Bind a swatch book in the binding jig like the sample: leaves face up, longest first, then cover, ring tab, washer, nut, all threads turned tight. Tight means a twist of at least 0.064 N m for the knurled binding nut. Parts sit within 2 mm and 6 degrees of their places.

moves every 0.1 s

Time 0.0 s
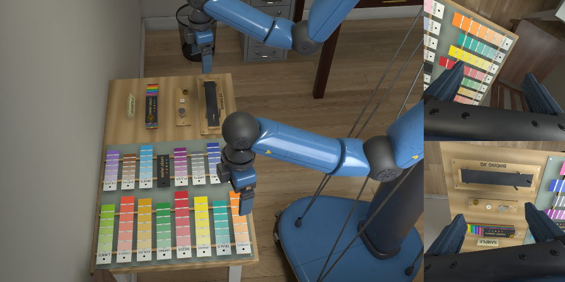C551 R492737524500600500533500406094e567701505 L516732396500600500533500406094e592697396

hold
B502498498
B506491492
B511482485
B516473477
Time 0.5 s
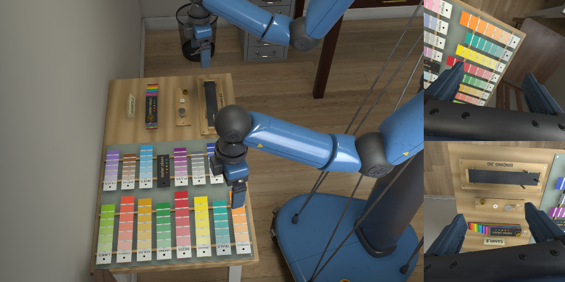C551 R491736531499600501530501405094e564701510 L510732403500600501530501404094e587697400

B521465471
B525458465
R498502503 B528453461
B530450458
B531448456
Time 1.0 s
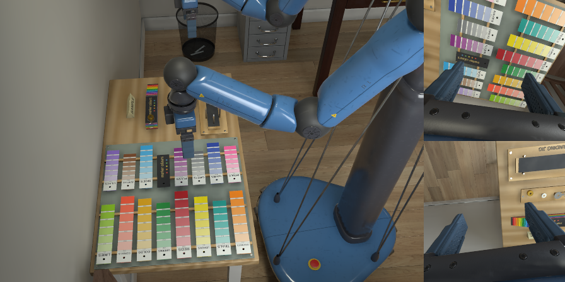C551 R481737573500600500515500401094e552701538 L481733443500600500515500401094e559697425

B530448456
B529449457
B528452459
B526456462
B523462467
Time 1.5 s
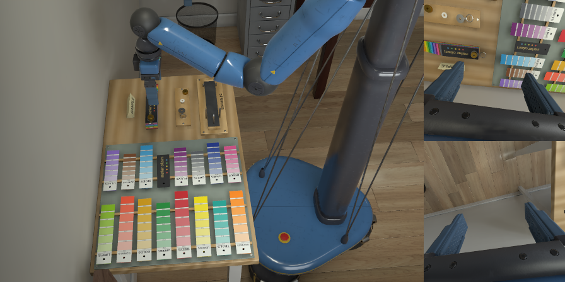C551 R479738618500600500500500400094e544701572 L458733489500600500499500400094e532697460

B519468473
B515476479
B510485486
B505494494
hold
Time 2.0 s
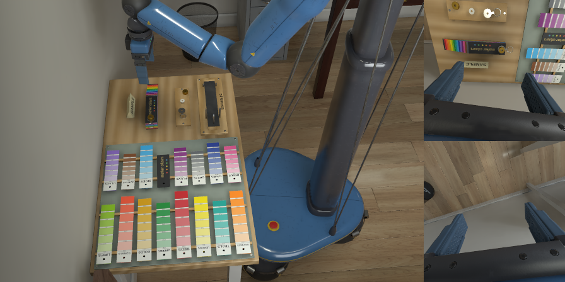C551 R480738633500600499494499400094e542701587 L452733507500600500494500400094e522697476

hold
hold
hold
hold
B500500500
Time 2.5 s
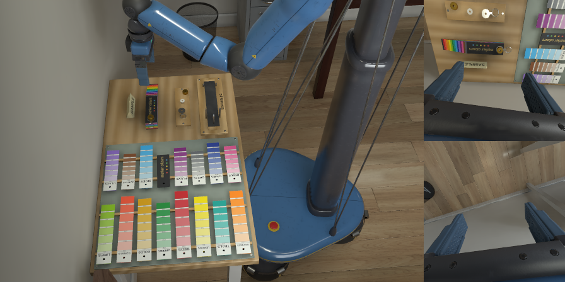C551 R480738632500600500494500400094e542701587 L452733506500600500494500400094e522697476

R500503500e500503500 L500503500e500503500
R501508498e500510500 L501509498e500510500
R501515498e500517500 L501516498e500517500
R500522500e500520500 L500522500e500521500
R499526501e501521499 L499526501e501521500
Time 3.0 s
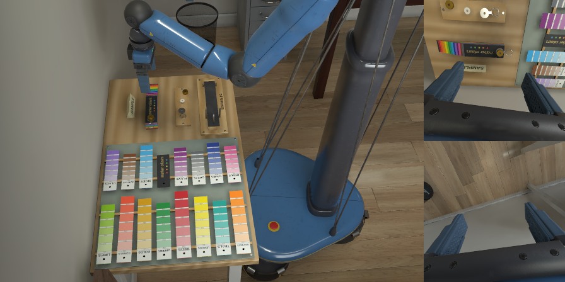C551 R480746632500600500494500400094e542708586 L452741505500600500494500400094e523703475

R500525501e501520499 L500524501e501521500
R500520500e500520500 L500520500e500520500
R500519500e500520500 L501519500e500520500
R500519500e500520500 L501519499e500520500
R501519500e500520500 L500519499e500520500
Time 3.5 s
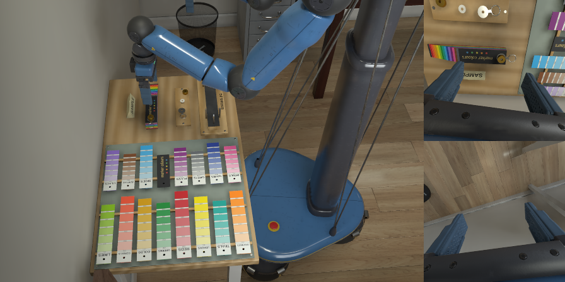C551 R480758632500600500494500400094e542719586 L452753505500600500494500400094e523715475

R500518500e500520500 L500518500e499520500
R500516500e499520500 L500516501e499519501
R500510500e499516501 L500510500e498516501
hold
hold
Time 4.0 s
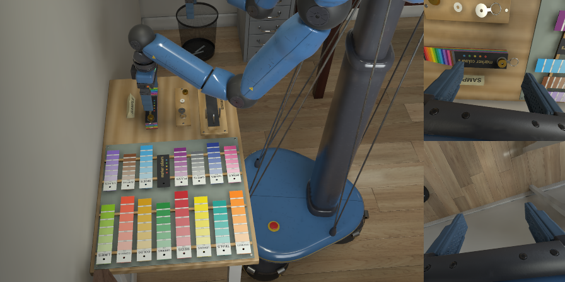C551 R480764632500600500494500400094e542728587 L452759505500600500494500400094e522724476

hold
hold
hold
L503502491500505500500
L506505479500510500460
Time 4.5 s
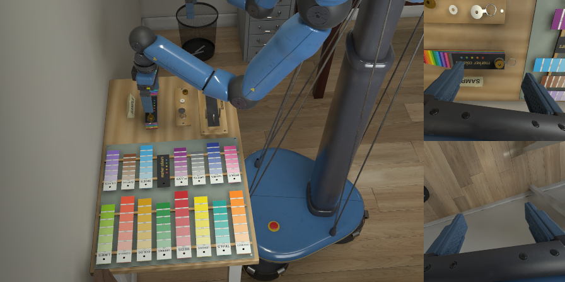C551 R480764632500600500494500400094e542728587 L453760502500600500488500401094e523724475

L508507467500515500460
L510508458500518500460
L512509452500519500500
L513510450499520500460
L513511449499520500472
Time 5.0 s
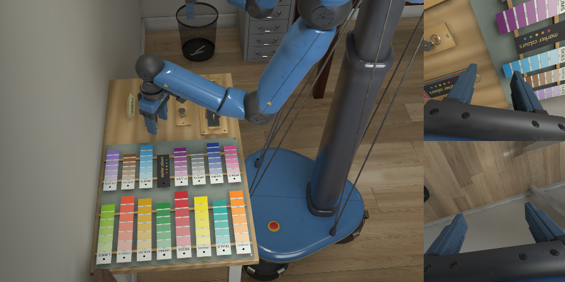C551 R480764632500600500494500400094e542728587 L460765478500600500454500411054e533729465

L513511448500520500500
L513510448500520500500
L513509448499520500500
L512508447499520500500
L513508447499520500500
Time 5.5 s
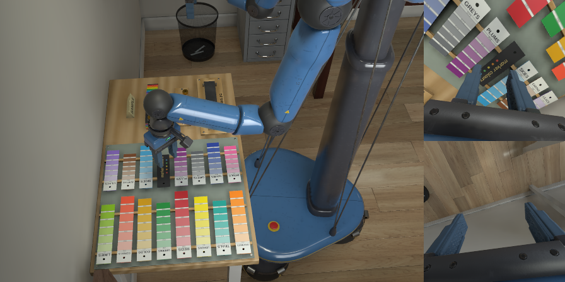C551 R480764632500600500494500400094e542728587 L467770448500600501424501435042e543732458

L513507448499521500500
L512506448499521500500
L512506447499520500500
L513506447499520500500
L513506447499520500500
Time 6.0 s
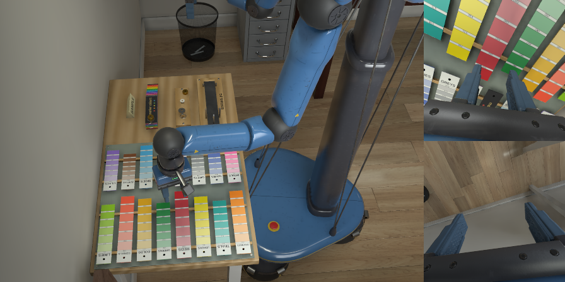C551 R480764632500600500494500400094e542728587 L475774419500600501405500469042e546732453

L512506448499519500500
L510508454499516499500
L508509463499512500500
L505508474499507500500
L503507484
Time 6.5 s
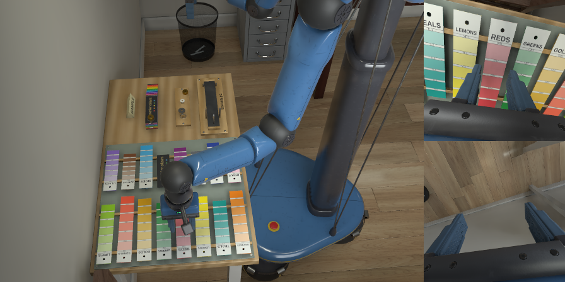C551 R480764632500600500494500400094e542728587 L481778399500600500400500491042e544731446

L502504492
hold
hold
hold
L499504500
L499509499
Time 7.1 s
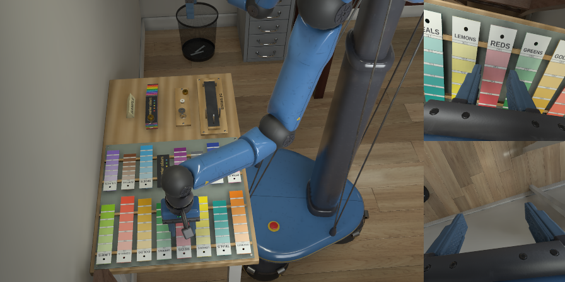C551 R480764632500600500494500400094e542728587 L481780398500600500400500491042e544731446

L499511499
L500510500
L500507500
L500504500
L500501500
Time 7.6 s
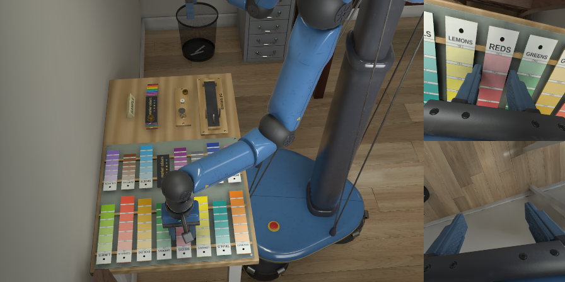C551 R480764632500600500494500400094e542728586 L481784398500600500400500491042e544731446

hold
L500499500500500500492
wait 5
L500500500500500500496
hold
hold
L501492502
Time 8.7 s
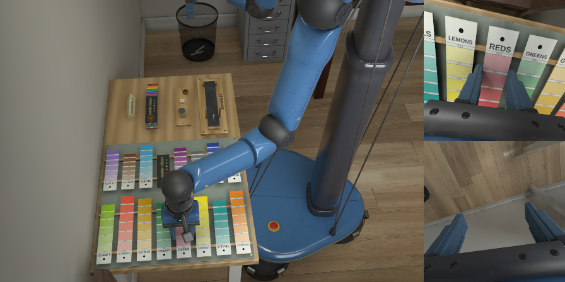C551 R480764632500600500494500400094e542728586 L480784398500600500400500491038e544731446

L502483505
L503477516
L506475529
L509478541
L509482548
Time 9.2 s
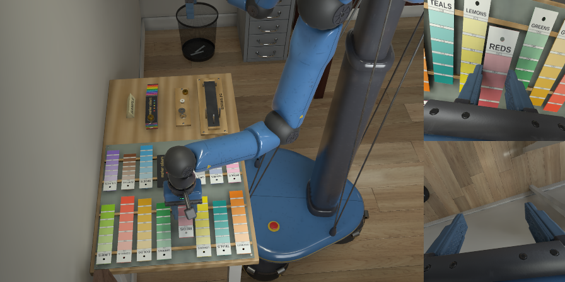C551 R480764632500600500494500400094e542728586 L483773410500600499400500491038e549733451

L510488552
L511494554
L511498555
L511500555
L511501555
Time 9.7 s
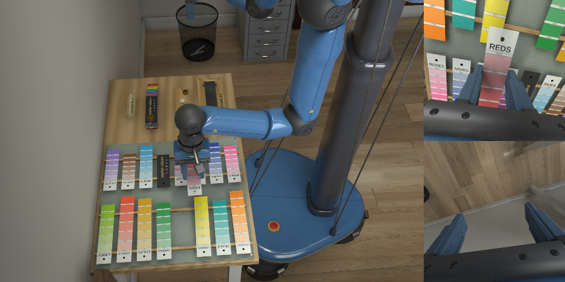C551 R480764632500600500494500400094e542728586 L488769440500600499400500491038e562734459

L511501554
L510500554
L510500555
L511501555501501500500
L511501555
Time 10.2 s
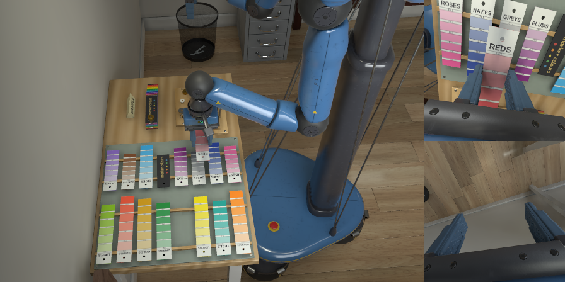C551 R480764632500600500494500400094e542728586 L493769470500600498400500492038e568734458

L510501555
L510501555
L510500556
L510500554
L509502547
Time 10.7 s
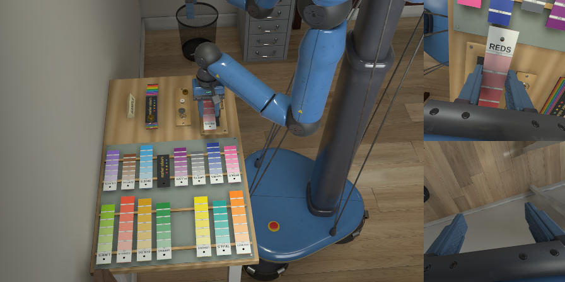C551 R480764632500600500494500400094e542728586 L498769500500600499400500492038e562734459

L508503538
L506503526501500500500
L503502516
L501502508501500500500
hold
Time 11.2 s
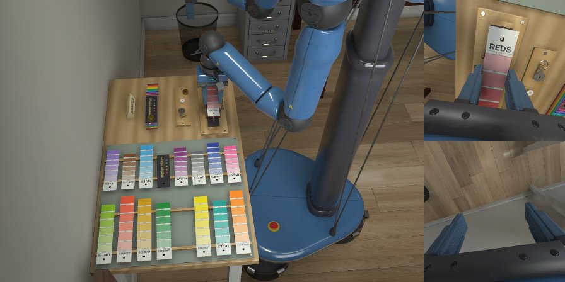C551 R480764632500600500494500400094e542728586 L501771513500600499400500492038e558734462

hold
hold
hold
L500501499
L500503499
L500506500
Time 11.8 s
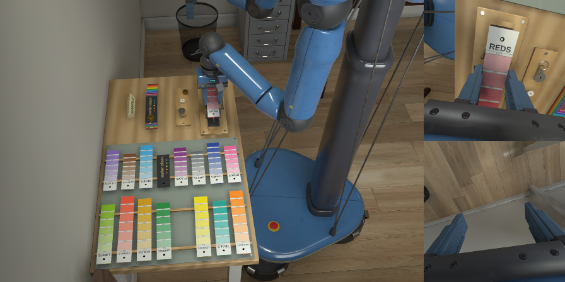C551 R480764632500600500494500400094e542728587 L501772513500600500400500492038e558734462

L500510500
L501513500
L501516500
L500518500
L500514500
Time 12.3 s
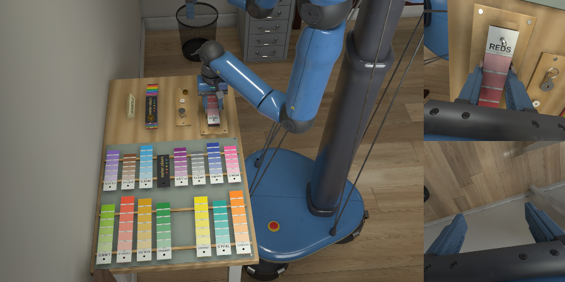C551 R480764632500600500494500400094e542728587 L501780513500600500400500492038e560734461

L500509500
L500504500
hold
L500500500
hold
L500500500500500500510
L500499500500500500505
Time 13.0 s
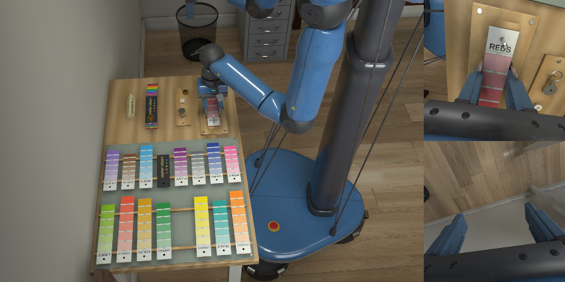C551 R480764632500600500494500400094e542728586 L501782513500600500400500492039e560734461

hold
hold
L500500500
hold
hold
hold
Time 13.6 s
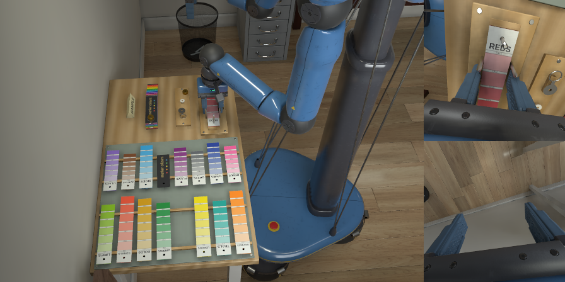C551 R480764632500600500494500400094e542728587 L501782513500600500400500492043e560734461

L500489500
L499477498
L496472491
L491473482
L484482467
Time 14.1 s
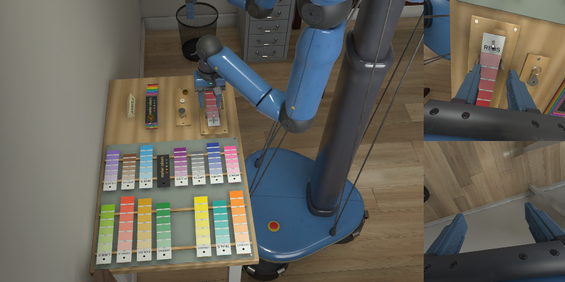C551 R480764632500600500494500400094e542728587 L497770507500600500400500492043e559734461

L478494457
L476501454
L476502453
L475502453
L475502454
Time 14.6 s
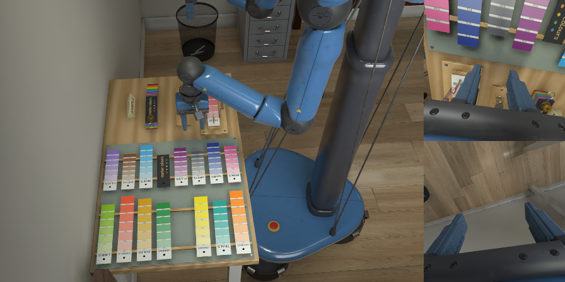C551 R480764632500600500494500400094e542728586 L485770481500600501400500492043e559734460

L475502453
L476502453
L475502453
L475502453
L475502453
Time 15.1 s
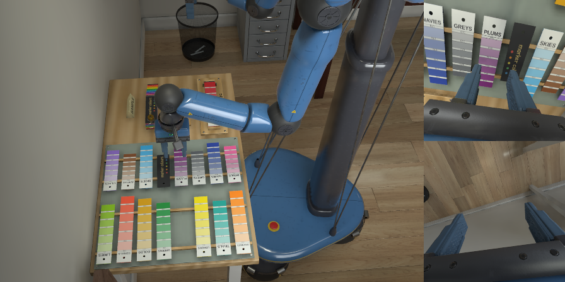C551 R480764632500600500494500400094e542728587 L472771455500600501400500492043e550733459

L475502453
L475502453
L475502453499501500500
L475502453
L475501453
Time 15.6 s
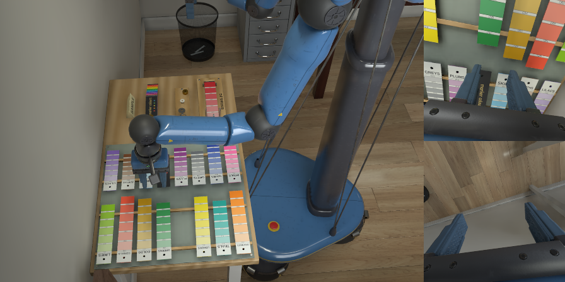C551 R480764632500600500494500400094e542728587 L458772429501600500400501493043e535729452

L476501453
L475502453
L475502454
L476503455
L480508461
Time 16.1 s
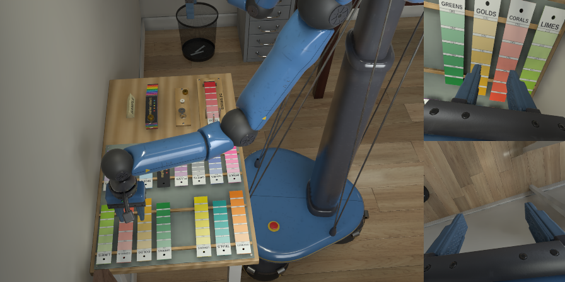C551 R480764632500600500494500400094e542728587 L445773403501600500400501493043e518720439

L484513470
L489514480
L494511489
L498506495
hold
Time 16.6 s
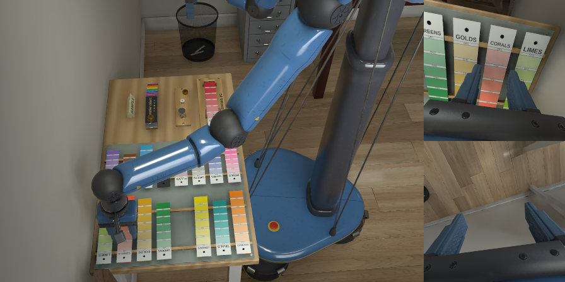C551 R480764632500600500494500400094e542728586 L442779395500600500400500493043e512714432

hold
hold
L499505500
L499509500
L499511500
L500510500
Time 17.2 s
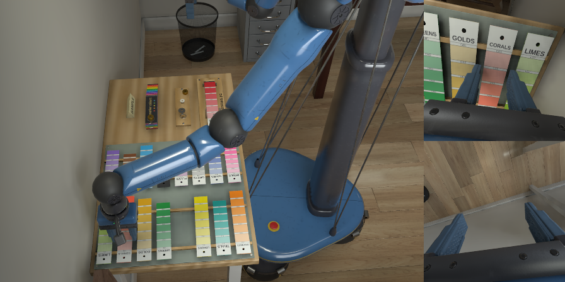C551 R480764632500600500494500400094e542728587 L441783395500600500400500493043e511714432

L500507500
L500503500
hold
hold
L500500500500500500491
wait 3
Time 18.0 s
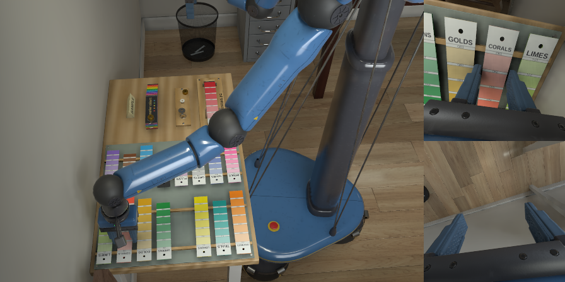C551 R480764632500600500494500400094e542728586 L441785395500600500400500493038e511713432

hold
hold
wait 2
L501492501
L503483504
L508478514
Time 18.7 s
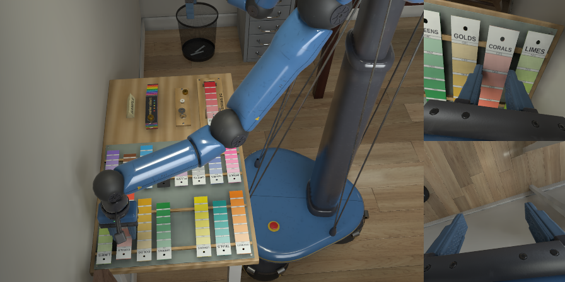C551 R480764632500600500494500400094e542728586 L442780396500600500400500493038e512714433

L513477525
L518478534
L521481540
L523487544
L524493546
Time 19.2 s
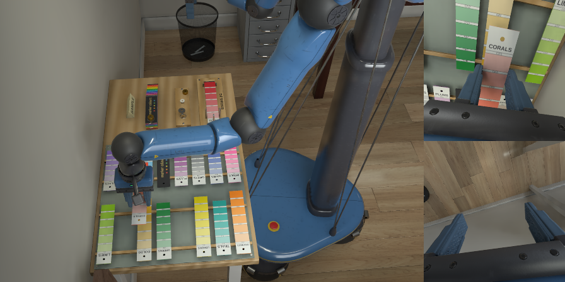C551 R480764632500600500494500400094e542728587 L452770417500600499400500493038e524725444

L525497546
L525499546
L525501546
L524501546
L524501546
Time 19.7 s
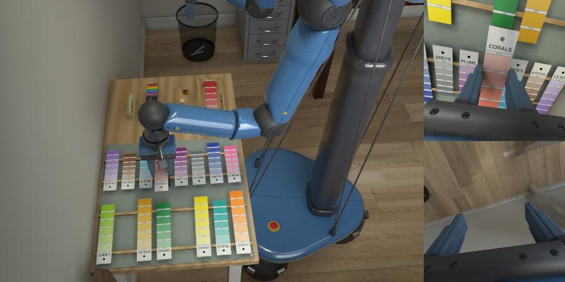C551 R480764632500600500494500400094e542728587 L465769443500600499400500493038e540731455

L524500546
L525500546
L525501546
L524501546501499500500
L524500546
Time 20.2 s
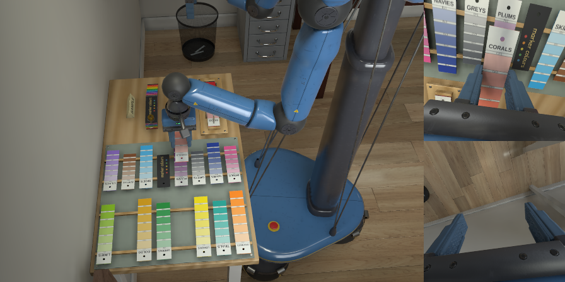C551 R480764632500600500494500400094e542728586 L478769469500600499400500492038e553733460

L524500546
L524501546
L524501546
L524500546
L524500547
